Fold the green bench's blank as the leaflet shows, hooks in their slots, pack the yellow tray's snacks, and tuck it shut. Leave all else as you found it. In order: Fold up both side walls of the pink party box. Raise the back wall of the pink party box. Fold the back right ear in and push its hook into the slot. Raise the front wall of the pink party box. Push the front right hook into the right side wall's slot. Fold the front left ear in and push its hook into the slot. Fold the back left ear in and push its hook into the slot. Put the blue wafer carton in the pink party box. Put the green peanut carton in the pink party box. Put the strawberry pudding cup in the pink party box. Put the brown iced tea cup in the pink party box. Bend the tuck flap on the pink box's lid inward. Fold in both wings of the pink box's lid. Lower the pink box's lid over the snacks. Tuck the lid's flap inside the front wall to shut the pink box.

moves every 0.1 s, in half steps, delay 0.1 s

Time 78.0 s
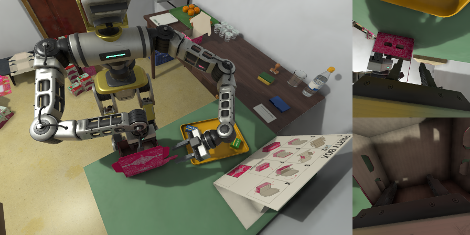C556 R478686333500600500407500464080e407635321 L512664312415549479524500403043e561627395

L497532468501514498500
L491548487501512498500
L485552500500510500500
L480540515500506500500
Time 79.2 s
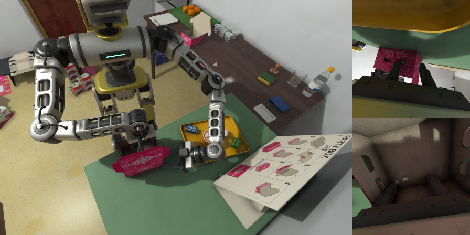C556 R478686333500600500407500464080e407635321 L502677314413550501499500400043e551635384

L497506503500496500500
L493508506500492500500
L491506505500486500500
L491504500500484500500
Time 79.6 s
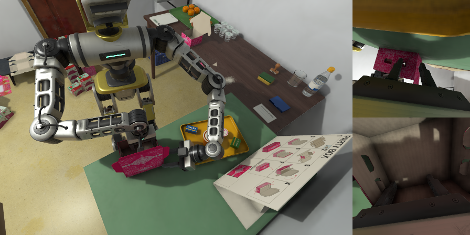C556 R478686333500600500407500464080e407635321 L501678315413550499501500400043e553635386

L490502498500488500500
L491500496500494500500
L492498494
L490496493
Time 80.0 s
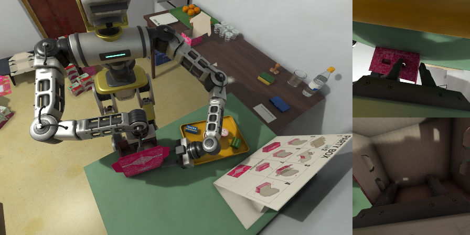C556 R478686333500600500407500464080e407635321 L499678315414550491510500400044e555636390

hold
hold
hold
L501502498
L506502501
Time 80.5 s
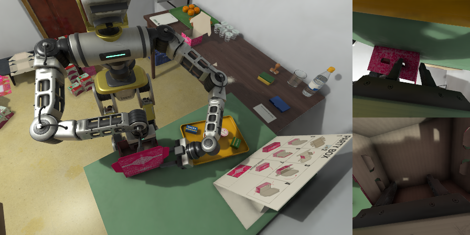C556 R478686333500600500407500464080e407635321 L498678315414550491510500400044e555635389

L516502503500498500500
L524500506
L525496507500498500500
L524492506499496502500
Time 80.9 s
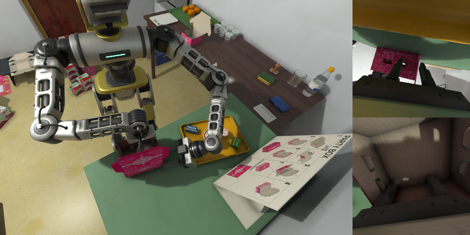C556 R478686333500600500407500464080e407635321 L502678316414550490511500401043e556635391

L516494503
hold
hold
hold
R498494499500500500486 L516492509502502496497
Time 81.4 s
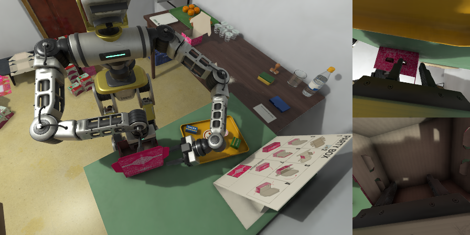C556 R478686333500600500407500464080e407635321 L504677317414550489513500401043e558635393

R498470499 L529480522500504489500
R499436497e500466491 L530468540498506479500
R498416499500500500461e500454489 L524462555498510471500
R495414498503502499500e498454490 L524466557499512464500
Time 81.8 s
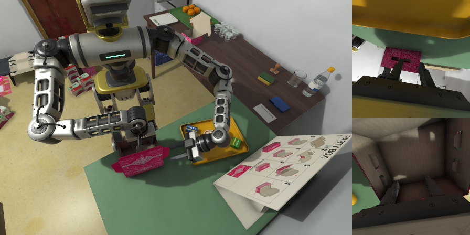C556 R478679332500600500407500464066e407631320 L509673321418557491510498401040e561630397

R489424495505504498500e487452490 L527474552499512464500
R480442486510512492500e464456488 L529482548499512464500
R470456480516520485500 L532490545499514464500
R464464477519522482500 L534496542499514464500
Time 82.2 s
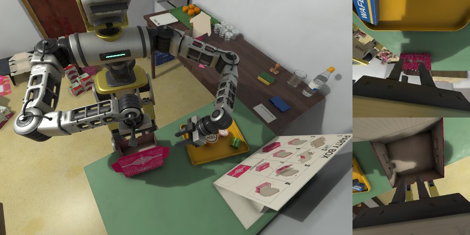C556 R475662331503600504405504469027e403621318 L515666333436577496500495400040e567620405

R464468477521522483500 L535500538499512464500
R464470477521524483500 L538502537497512463500e508472521
R463470475521524483500 L540504538497512463500
R464470473522524481500 L538504537499512464500
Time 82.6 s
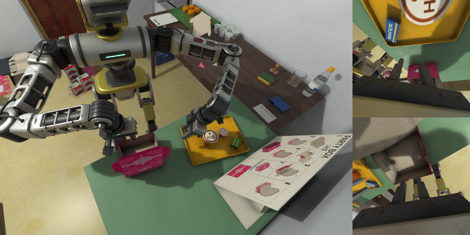C556 R467655326518597517403521488027e388622317 L523666342459591500489495401040e568615410

R469472471522524481500 L539504535499512464500
R473474468519524482500 L539504535499512464500
R476476467519524482500 L537502534498512466500
R477478463521524483500 L530502527499510473500
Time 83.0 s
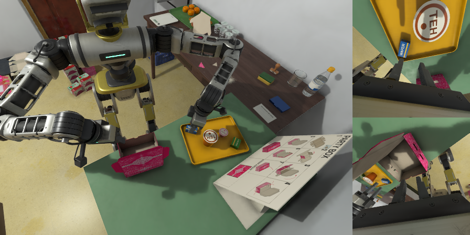C556 R460648319536589527407535509027e375624320 L531667350485599501479497402040e570612415

R478480461521522483500 L521500516499506482500
R483482459521522483500
R486482458521524483500 L501500503501500498500
R487484457521524483500
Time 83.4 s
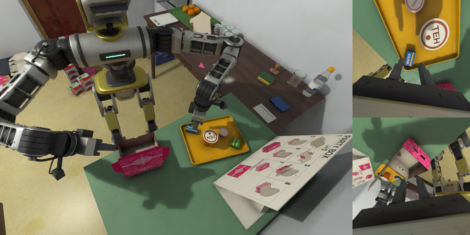C556 R456643311552579532415543532027e367627323 L536667354500600500474500403040e570611418

R486486454519524482500 L500502500
R486486454519524482500
R486484454520524480500
R488484455519524482500
